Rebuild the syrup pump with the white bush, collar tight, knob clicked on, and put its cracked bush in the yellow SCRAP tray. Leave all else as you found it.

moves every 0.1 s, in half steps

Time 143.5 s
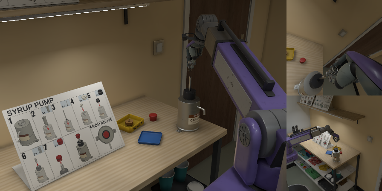C524 R552601559500600500483500599009t515535622i524563623m506555621r492529564l483531556e564558508

hold
hold
R506512498
R508526496t504513495i498490498m500499500
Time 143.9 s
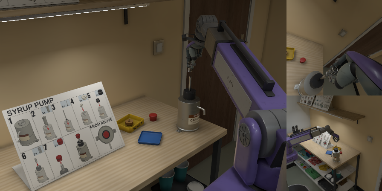C524 R552602559500600500483500599009t515535622i524563623m506555621r492529564l483531556e564559508

R508532496
R504528498t504511496i498491498m501500500r500500498
R502522500t503509496i498492498m501501500
R500514500
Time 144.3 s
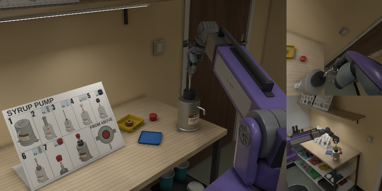C524 R553607558500600500483500599010t516534622i524563623m506556622r492529564l483531556e565564508

R500508498
Rt502510497i499493498
hold
hold
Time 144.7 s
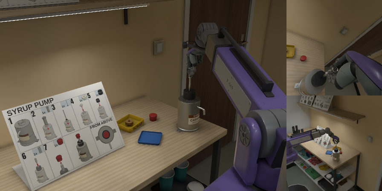C524 R553609558500600500483500599010t516534622i524563623m507557622r492529564l483531556e565565507

R500516500
R500534500
R500550498
R502550498
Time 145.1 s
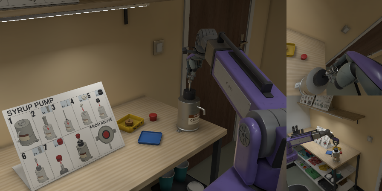C524 R553616558500600500483500599010t516534622i524563623m507557622r492529564l483531556e565569507

R502548498
R502542500
R500532500
R500522498
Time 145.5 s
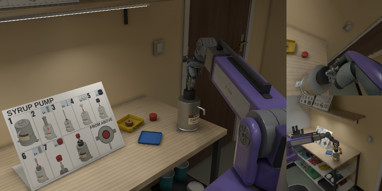C524 R553624558500600500483500599010t516534622i524563623m507557622r492529564l483531556e565577507

R500510498
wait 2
Rt501505498i499496499r500500499
R500500500500498500500t500501500i500501500r500500499
R500500500500496500500t500499500m500501500r499500500
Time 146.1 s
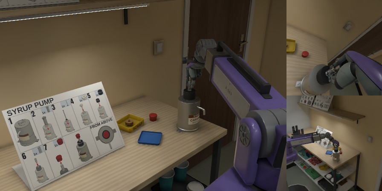C524 R553625558500600500483500599011t515534622i524564623m507557622r493529564l483531556e565578507

Rt500499500r499500500
R500500498500496500500t500499500i500501500m500502500r500500499
R500496498t500499500m500502500r500500499
R502478498500498500500t500495500i500505500m500506500r500500501l500500501
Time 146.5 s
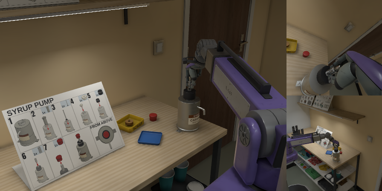C524 R553625558500600500481500598014t515533622i524565623m507559622r492529564l483531556e565578507

R502458500t500492500i500507500m500511501r500501505l500500502
R500440500500498500500t500489500i500509500m500513501r500501505l500500507
R498430500t500489500i500509500m500514501l500500510
R496430500500498500500t500488500i499510500m500513500r499501505l500500506
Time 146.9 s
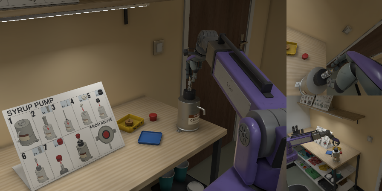C524 R553614558500600500480500598037t515522622i524575623m507572623r492529570l483531562e565569508

R492440504
R474466512500498500500r499501503l500501502
R454494522i500501500r500501503l500501502
R432528532500498500500r500501503l500501502
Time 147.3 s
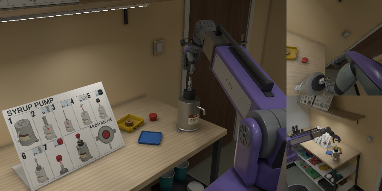C524 R548607561500600500479500598053t515514622i523582623m507581623r491531574l482531566e562563510

R416556537500498500500r500501503l500501502
R410580539500496500500r500500503l500501504
R414594537r500500502
R418600536l500500503
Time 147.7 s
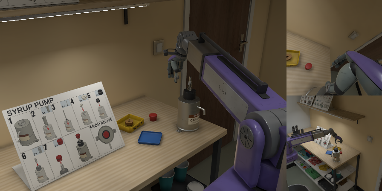C524 R531621568501600499477501597053t515514622i523582623m507581623r492531578l482532569e547574518

R420604536502498502500
R422606534
R426608534502496502500
R442604526
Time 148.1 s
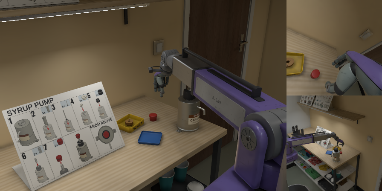C524 R516642575500600499475501597053t515514622i523582623m507581623r492531578l482532570e534592526

R460596518
R480574508
R494552502500498500500
R500526498
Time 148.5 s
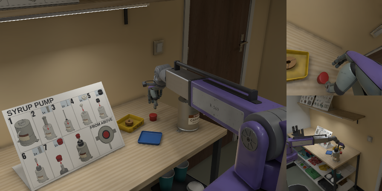C524 R510658578500600500474500597053t515514622i523582623m507581623r492531578l482532570e530605529

R502508498
hold
hold
hold
R502516498
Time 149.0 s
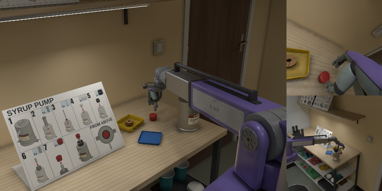C524 R510659578500600500474500596053t515514622i523582623m507581623r492531578l482532570e530606529

R502534498
R502548498
R502548498
R502548498
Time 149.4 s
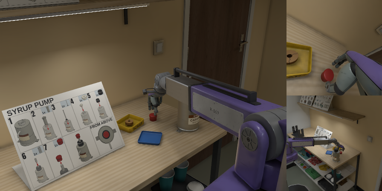C524 R510668578500600499474501596053t515514622i523582623m507581623r492531578l482532570e530614529

R500542500
R500532498
R500520498
R502510498
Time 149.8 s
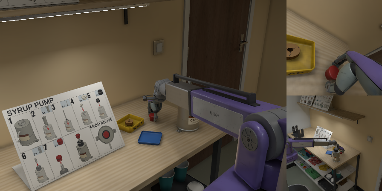C524 R510675578500600500474500596053t515514622i523582623m507581623r492531578l482532570e530620529

hold
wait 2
Rt500503500i500498500m500497500
Rt500504500i500497500m500495500
Rt500504500
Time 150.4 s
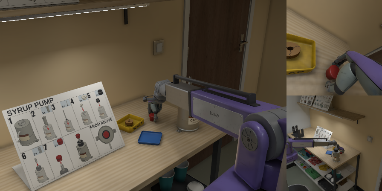C524 R510675578500600500474500596049t515516622i523580623m507579623r492531578l482532570e530620529

Ri500497500m500495500
Rt500502500i500496500m500496500
Ri500496500m500496500
Rt500502500i500494500m500496500
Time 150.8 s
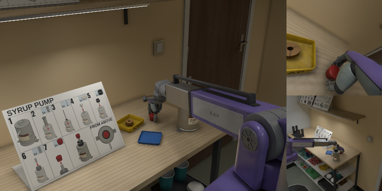C524 R510675578500600500474500596041t515518622i523576623m507573623r492531578l482532570e530620529

Rt500503500i500493500m500496500
Rt500504500i500493500m500496500
Rt500504500i500493500m500496500
Rt499500500i500498500m500496500
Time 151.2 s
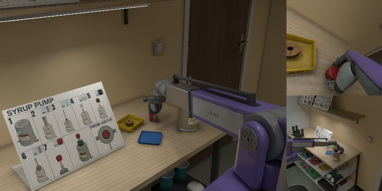C524 R510675578500600500474500596034t515520622i524569623m507569623r492531578l482532570e530620529

Rm500495501
Rt500506499i500494499m500499500
Rt502516496i499489498m499496498r500499497l501500498
Rt502521495i499488498m499493497r500499496l502499496
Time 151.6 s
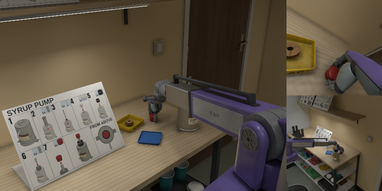C524 R510675578500600500474500596032t515520622i524567623m506567623r492531578l482532570e530620529

Rr500499496
R500488500t502520495i498488498r500499496l502499496
R502472500t503521494m500493497r500499496l501499496
R502452498r500499496l501499496
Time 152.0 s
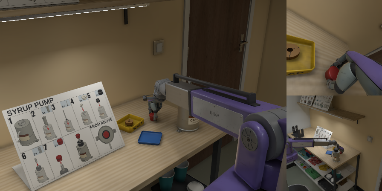C524 R510673578500600499474501596031t514520622i524566623m506566622r492530574l483531565e530618529

R504436498502502500500t503523493i498488497r500499496l501499496
R510418494r500499496l501500496
R520398490500504500500r500499496
R538386482t503523493i499487497m500493497r500499496
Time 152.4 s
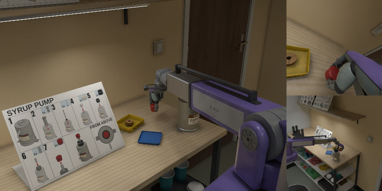C524 R512658577500600500475500597030t515521622i524567623m506566622r492529569l484530560e531606527

R554382474500504500500t503525493i498485497m500491497r500499496l500500498
R566386468500504500500t504526492i498484496m500490496r500500496
R570386466500506500500l500501499
R572388468
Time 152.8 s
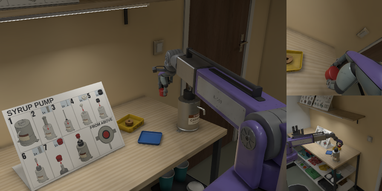C524 R524635572500600501478499598030t515521622i524566623m506565622r492528566l483530557e541586521

R572388466498504500500r500501497
R574390466498504500500
R576390464
R576398464500504500500
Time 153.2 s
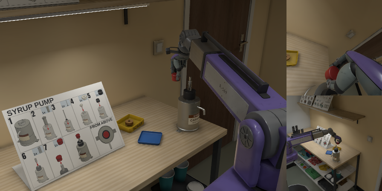C524 R536616566500600500480500598030t515521622i524566623m506565622r492529564l483531557e553568514

R574412466
R562432472498504498500
R548452478498504498500
R530472486
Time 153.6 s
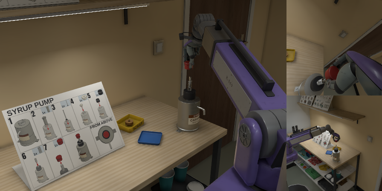C524 R549600560500600500483500598030t515521622i524566623m506565622r492529564l483531556e562557509

R514488494
hold
hold
hold
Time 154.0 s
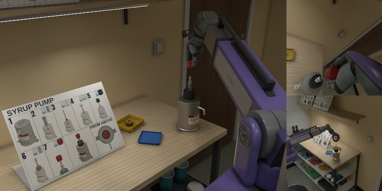C524 R552598559500600500484500599030t515521622i524566623m506565622r492529564l483531556e564555508

R500516500
R500532502
R498544504m499492497
R498544504
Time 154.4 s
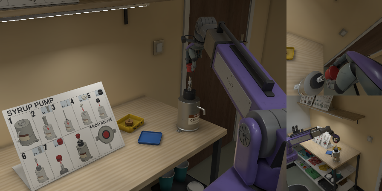C524 R552603559500600500484500599030t515521622i524566623m506565622r492529564l483531556e563560509

R500538500
R502530498
R502520498
R500514500
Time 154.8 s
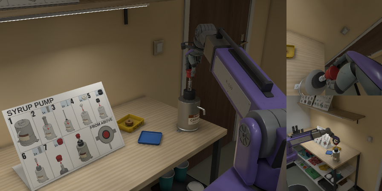C524 R552610559500600500484500599030t515521622i524566623m506565622r492529564l483531556e563566508

R500508500
hold
hold
hold
R500506498t506537485i497479494m500487495
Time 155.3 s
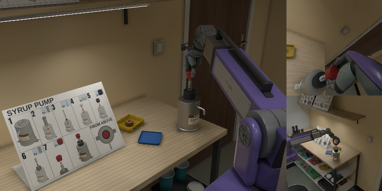C524 R552611560500600500484500599030t515521622i524566623m506565622r492529564l483531556e563567509

R500514498t506540483i496477493m500485494
R500518500t506541482i496476493m500484494
R502518500i496475492m499484493
R502516500
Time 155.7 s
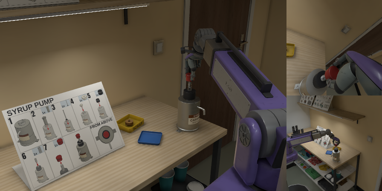C524 R552615560500600500484500599029t515521622i526565623m506565622r492529564l483531556e563569509

R500512498
R500516500
R500520500
Rt505541482i494478493m499483492
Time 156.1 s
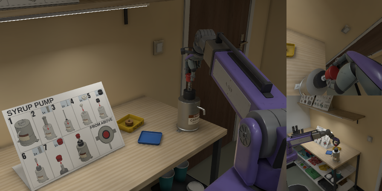C524 R552615559500600500484500599029t515521622i526565623m506564622r492529564l483531556e563570509

hold
hold
R502508500500498500500t503522494i499488497m501491497r500500499
R502502500t501500500i502499500m501500500r500500499l500500499
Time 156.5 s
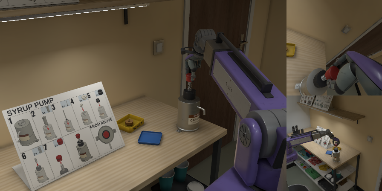C524 R552615559500600500483500599030t514520622i524566623m506565622r492529564l483531556e563570509

R502500502500498500500t501500500i502500500m501501500r499500500l500500499
R500502500500496500500t501500500i501501500r499500500l500500501
R500502500t500501500m500501500r500500501l500500501
Rt500500499i500501500m500501500r501500500
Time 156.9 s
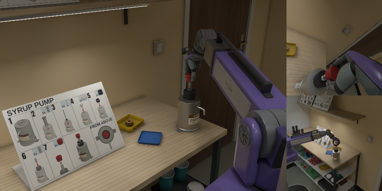C524 R552615559500600500481500598034t515518622i525567624m506566622r492529565l483531556e564570509

R500498500502498500500t500497499i500506499m500505500
R500496498500496500500t500495499i500513499m500509500r500501506l500499505
R502482498t500494501i499514499m500512501r499501507l500500509
R502464500t500493501i499512500m500513501r499501505l500500506
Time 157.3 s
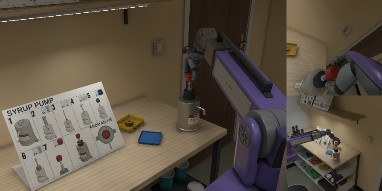C524 R552613559500600500479500598051t515512622i525580623m506577623r492530571l483531562e564569509

R500452500t500492500i499509500m500513500r499501503l500501505
R500446496t500491500i499509500m500512500r499501503
R502434486t500490500i499509499m500512500
R506426472t500490500i500510498m500511500r500501503l500501502
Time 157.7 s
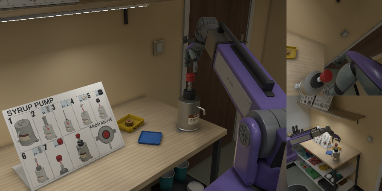C524 R552602558500600500479500598076t515501622i524592622m506592623r491531575l482531565e564560508

R510430444t500489500i500510498m500511500r500501503l500501502
R514440420t500490500i500510497m500511500l500501502
R517456406r500500502l500501504
R517470408500500500500
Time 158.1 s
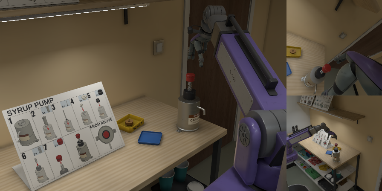C524 R555590543500600500479500598093t515490622i524603619m506604623r491531578l482532569e567551496

R512482428l500500503
R508488450
R504494476
hold
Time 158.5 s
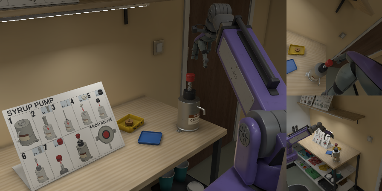C524 R556588534500600500479500598093t515490622i524603619m506605623r491531579l482532570e568549485

hold
R500500500
hold
hold
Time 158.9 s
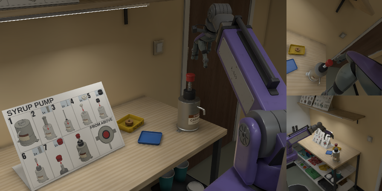C524 R556588534500600500479500598093t515490622i524603619m506605623r491531579l482532570e568549485

hold
hold
hold
hold
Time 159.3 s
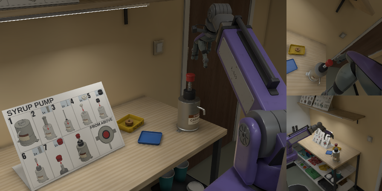C524 R556588534500600500479500598093t515490622i524603619m506605623r491531579l482532570e568549485

done
